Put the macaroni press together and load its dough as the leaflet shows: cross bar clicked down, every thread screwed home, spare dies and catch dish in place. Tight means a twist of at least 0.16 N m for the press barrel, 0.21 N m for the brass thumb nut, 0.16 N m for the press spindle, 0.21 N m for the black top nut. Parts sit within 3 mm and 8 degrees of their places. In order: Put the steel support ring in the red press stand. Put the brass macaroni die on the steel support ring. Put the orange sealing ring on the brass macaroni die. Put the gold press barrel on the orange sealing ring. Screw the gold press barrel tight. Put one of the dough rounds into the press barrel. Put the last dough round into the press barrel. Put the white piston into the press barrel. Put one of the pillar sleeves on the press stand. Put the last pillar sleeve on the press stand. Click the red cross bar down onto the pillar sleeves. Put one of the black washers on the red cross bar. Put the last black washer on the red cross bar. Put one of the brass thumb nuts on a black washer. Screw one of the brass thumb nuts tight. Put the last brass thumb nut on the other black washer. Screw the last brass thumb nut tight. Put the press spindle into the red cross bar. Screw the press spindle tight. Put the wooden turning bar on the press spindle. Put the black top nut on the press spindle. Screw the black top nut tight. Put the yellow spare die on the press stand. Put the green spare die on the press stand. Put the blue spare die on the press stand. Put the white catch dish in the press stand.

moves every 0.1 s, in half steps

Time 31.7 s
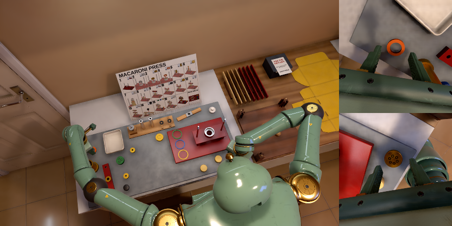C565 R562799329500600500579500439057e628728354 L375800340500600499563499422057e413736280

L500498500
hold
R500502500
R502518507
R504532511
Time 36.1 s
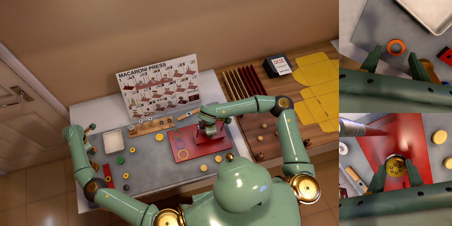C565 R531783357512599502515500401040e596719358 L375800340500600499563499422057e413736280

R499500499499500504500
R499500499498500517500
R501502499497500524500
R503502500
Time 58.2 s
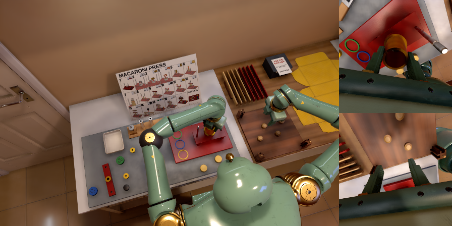C565 R599767367500600500515500401052e661718329 L530771358500600500586500449045e467719324

hold
hold
hold
hold
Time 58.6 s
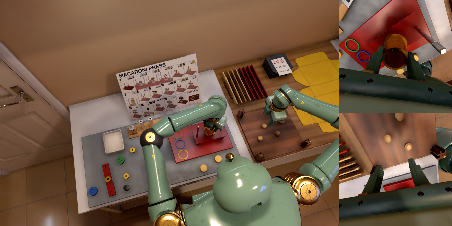C565 R599767367500600500515500401052e661718329 L530771358500600500586500448045e467719324

L501498499501524501500
L501500499500564500500
L500502497500592500500
L500502497500598500500
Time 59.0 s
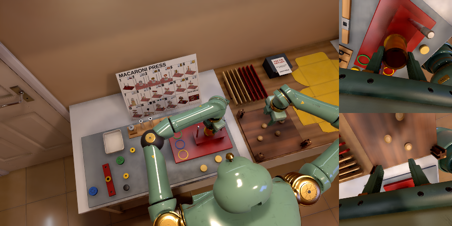C565 R599767367500600500515500401052e661718329 L530771358500600500549500413045e467723325

L501502499500600500500
L501502499500600500500
L501504499500598500500
L501502499500600500500
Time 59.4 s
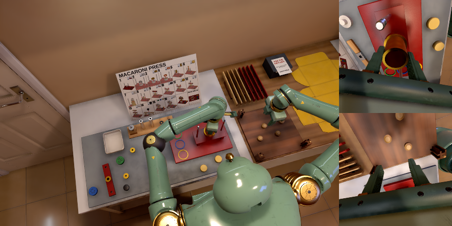C565 R599767367500600500515500401052e661718329 L530772358499600500474500403045e468731325

L501504499500600500500
L501502499499600499500
L501502499499600499500
L501502499499600499500
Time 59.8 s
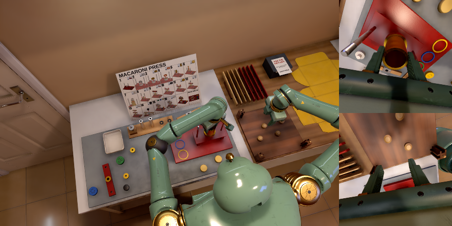C565 R599767367500600500515500401052e661718329 L530772358500600501414500449045e470738325

L501502499497600500500
L501500499497600500500
L501502499499600501500
L501502499500600500500
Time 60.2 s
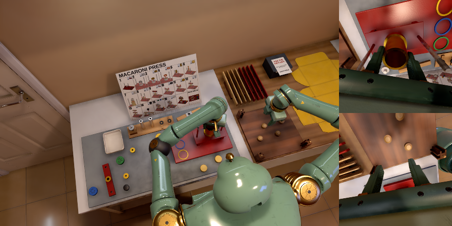C565 R599767367500600500515500401052e661718329 L530772358500600500403500524045e473744324

L501500499500600500500
L501500499500600500500
L501502499500600500500
L501502499500600500500
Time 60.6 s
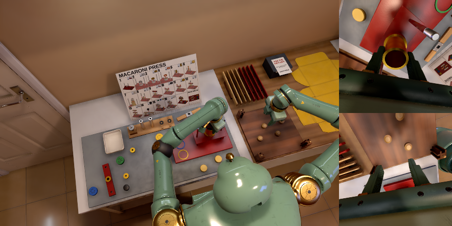C565 R599767367500600500515500401052e661718329 L530773358500600501447499585045e475748323

L501502499499598499500
L501502499499598499500
L501502499497600500500
L501502499497600500500
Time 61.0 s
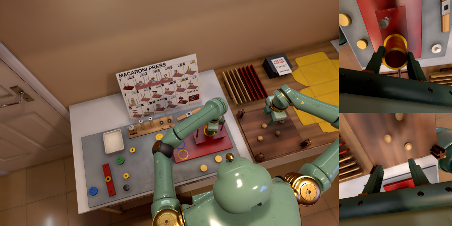C565 R599767367500600500515500401052e661718329 L530773358500600501521499598045e476749323

L500502500497578500500
L500502500499536501500
hold
hold
L500496500500500500500
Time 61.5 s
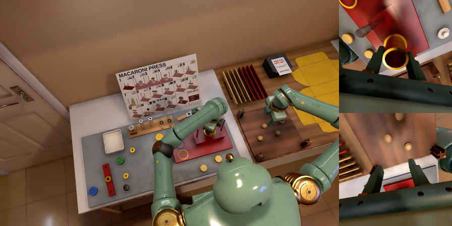C565 R599767367500600500515500401052e661718329 L530773358500600501545499589045e476749323

hold
hold
hold
L500496500500500500500
hold
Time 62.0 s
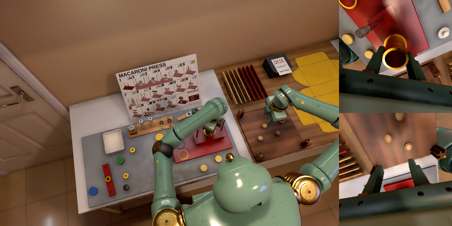C565 R599767367500600500515500401052e661718329 L530773358500600501546499589045e476749323

hold
hold
L500496500500498500511
L501502499500492500500
L503506497499478501500
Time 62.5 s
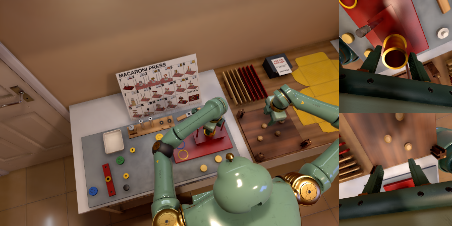C565 R599767367500600500515500401052e661718329 L530773358500600501544499590056e476749323

L501504496499444501500e482468505
L500500497500410500500e468444509
L500498500501396499500
L500498500501392499500
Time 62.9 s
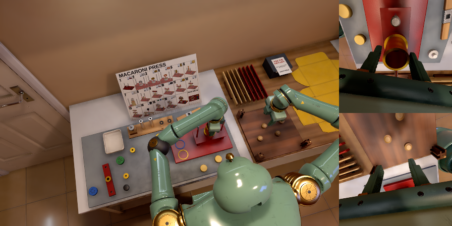C565 R599767367500600500515500401052e661718329 L530773358499600500487500599056e471740324

L500498500501392499500
L499498499501394499500
L499498499500394500500
L500498500500394500500e494468500
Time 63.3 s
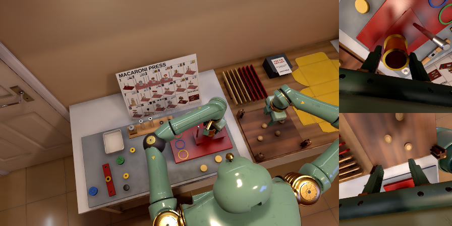C565 R599767367500600500515500401052e661718329 L530773358499600500418500557056e468731325

L501498499500394500500
L500500497500394500500
L499498499503394500500e494468498
L500498500503394500500
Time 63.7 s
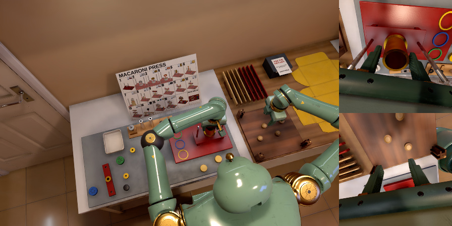C565 R599767367500600500515500401052e661718329 L531773357500600500402500478056e467724325

L500498500500394500500
L501498499500394500500
L500498497500394500500
L499500499501396499500
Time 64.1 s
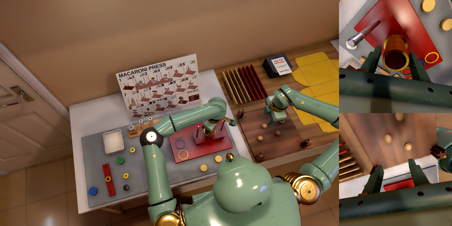C565 R599767367500600500515500401052e661718329 L531773357499600500450500414056e468715324

L499498499501394499500
L500498497500394500500
L501498499500394500500
L500498500500394500500
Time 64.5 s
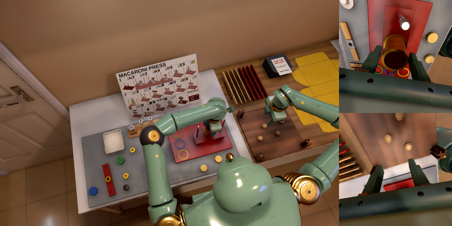C565 R599767367500600500515500401052e661718329 L531773357500600500529500404056e470706322

L497498500501394499500
L499498499501394499500
L501498499500394500500e523456486
L500498500500394500500
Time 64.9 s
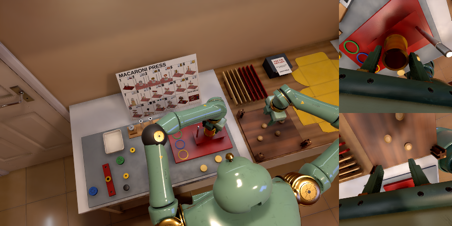C565 R599767367500600500515500401052e661718329 L531773357500600500590500456056e474697319

L500498500501394499500e518470489
L499498499501394499500e507488495
L499498499501396499500e501496499
L500500500500396500500e501498499
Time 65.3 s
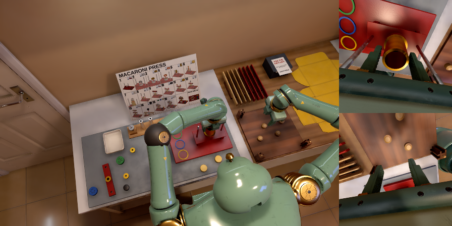C565 R599767367500600500515500401052e661718329 L531773357500600500594500535056e476693318

L500500500500394500500e499504501
L501500499501400499485
L499498499501432499500
L501496499500470500500
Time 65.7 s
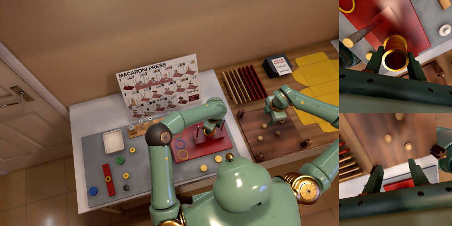C565 R599767367500600500515500401052e661718329 L531773357500600500549500587046e477691317

L501498499500496500500
L501498499500516500500
L501498499500554500500
L501498499500590500500
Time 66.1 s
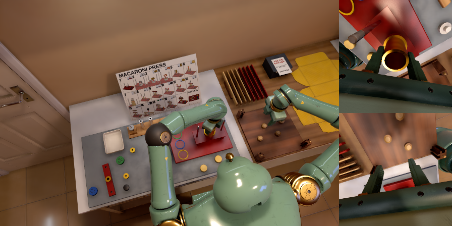C565 R599767367500600500515500401052e661718329 L531773357500600500562500578047e476693318

L501498499500606500500
L501498499499608501500
L500498497499608501500
L500498497499606501500
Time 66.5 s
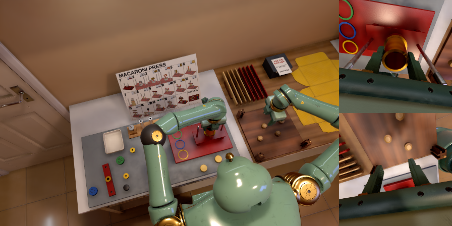C565 R599767367500600500515500401052e661718329 L531773357500600501600500507047e471702321

L500498497499606501500
L500498497499606501500
L500498497499606501500
L500498497499606501500
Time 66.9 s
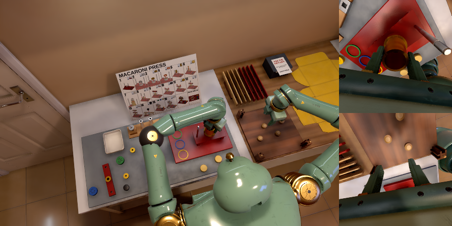C565 R599767367500600500515500401052e661718329 L531773358500600500573500432047e468712323

L500498497499606501500
L500498497500606500500
L499498499500606500500
L499498499500606500500
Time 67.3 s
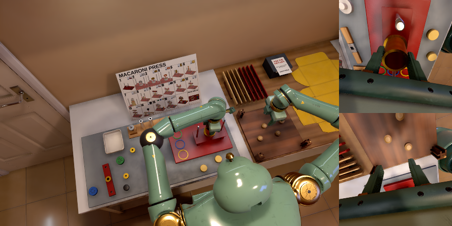C565 R599767367500600500515500401052e661718329 L531774358500600500500500400046e467720324

L499498499500606500500
L500498500500606500500
L500498500499606499500
L500498500499606499500e506544500
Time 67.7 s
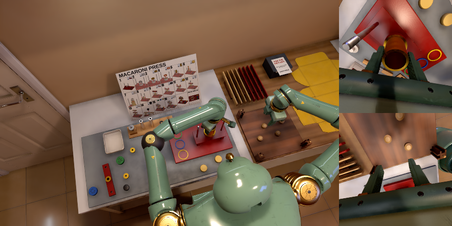C565 R599767367500600500515500401052e661718329 L530774357500600500427500432046e468729325

L500498500500608500500
L500498500500608500500
L500498500500606500500e514538499
L501498501500606500500
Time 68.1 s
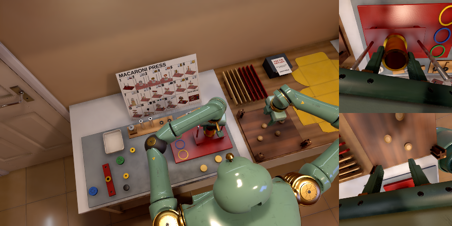C565 R599767367500600500515500401052e661718329 L530774358500600500400500508046e470738324

L501498501500606500500e508516499
L503498500500606500500e503500500
L503498500500606500500e500496500
L503498500500606500500e500498500
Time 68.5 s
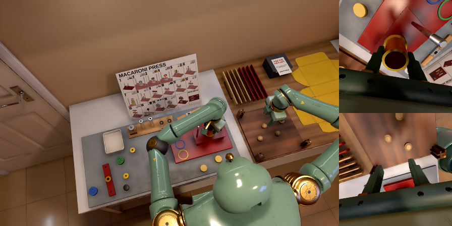C565 R599767367500600500515500401052e661718329 L530774358500600500438500578046e471740324

L503498500500606500500e501500501
L503498500500606500500
L503498500500606500500
L504498498499600499500
